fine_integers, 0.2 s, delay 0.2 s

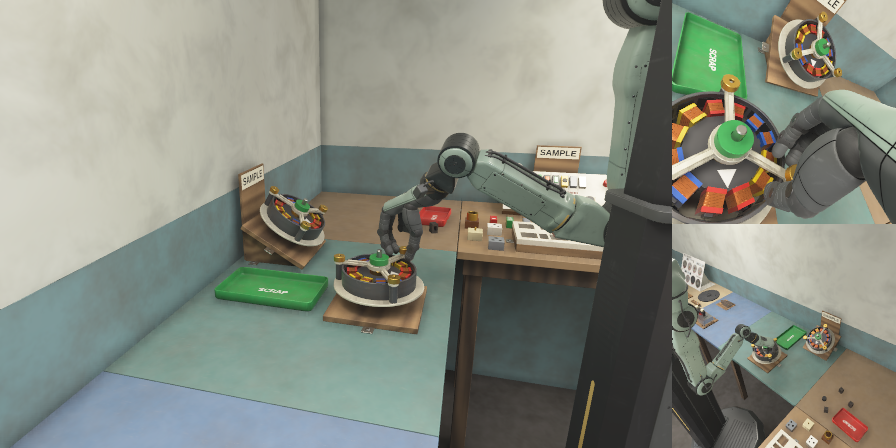R 269 346 118, 0 -1 -100, 84 55 0, 30, tips 19 31 149, 31 80 150, 8 80 150, -14 48 79. Base. Camera -690 608 512, 94 -11 -32, -12 -99 0
26926,34649,11751,14919,27611,-91,3015,1946,3112,14882,3075,8024,14991,823,8049,14992,-1358,4808,7948,0,0,0

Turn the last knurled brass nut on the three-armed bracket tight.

30996,32275,11799,14951,27649,-57,2938,1946,3212,14882,3100,7966,14976,787,7990,14892,-1358,4807,7957,-4,0,2
